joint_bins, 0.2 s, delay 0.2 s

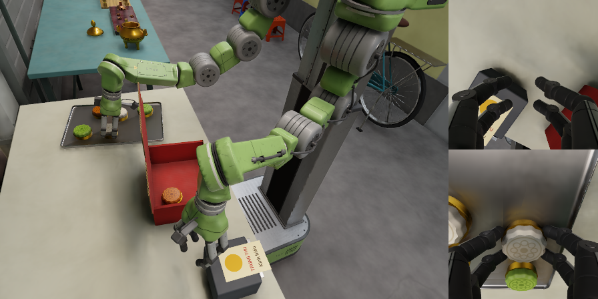R joints 2 23 24 57 143 109 62, 658 -229 24, 24 -4 -97, 16 99 0, 49, tips 19 -32 146, 18 33 146, -18 32 146, -18 -31 146. L joints 23 -6 77 46 130 134 -136, 530 384 138, 16 6 -98, 44 -90 1, 30, tips 18 23 147, 18 -23 147, -18 -23 147, -18 23 146. Torso joints 687. Base. Camera 638 643 722, -35 -63 -69, -91 40 9

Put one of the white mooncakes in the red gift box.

128 122 143 136 115 152 115 70 128 128 128 128 128 128 128 128 128 128 128 128 128 128 128 128 128 128 128 61 128 128 128 128 128 128 128 128 128 128 128 128 128 128 128 128
